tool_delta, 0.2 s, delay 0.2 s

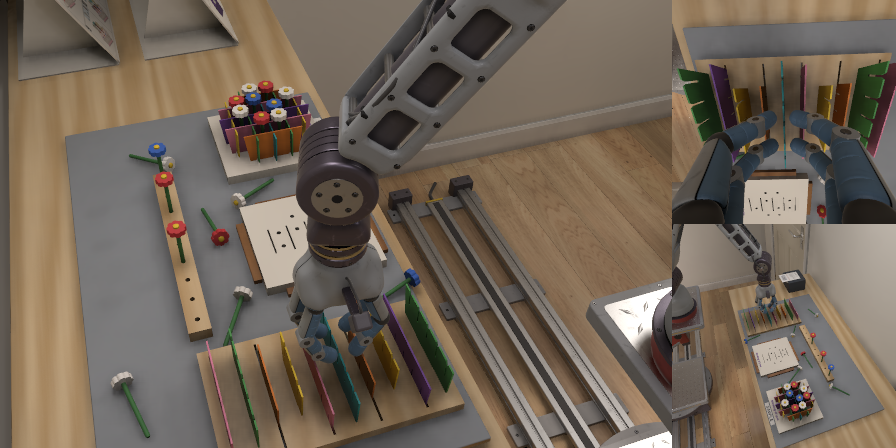R 4 681 514, 0 100 0, -95 0 -31, 13, tips 18 -15 146, 18 14 146, -18 15 146, -18 -15 146. Base. Camera 777, 0 70 72, 100 0 0

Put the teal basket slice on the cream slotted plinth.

R501499515500500500498t500503500i500498500m500497500r500503500 B500500500
